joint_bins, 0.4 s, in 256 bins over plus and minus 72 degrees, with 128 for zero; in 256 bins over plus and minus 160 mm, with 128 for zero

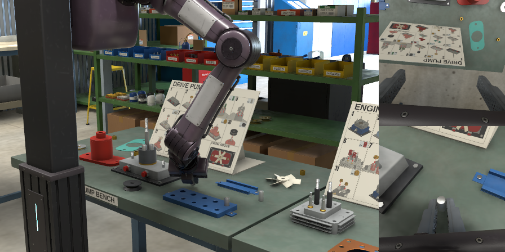R joints 23 58 -123 95 53 -8 -128, 248 -212 33, 64 42 -64, 55 -83 0, 14. L joints 140 14 -124 87 -76 49 154, 504 89 550, 0 0 -100, 0 100 0, 110. Torso joints 920. Base. Camera -908 -1270 574, 71 66 -23, 68 -74 -1

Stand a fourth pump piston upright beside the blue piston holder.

126 124 129 123 129 128 129 62 128 128 128 128 128 128 128 255 128 128 128 128
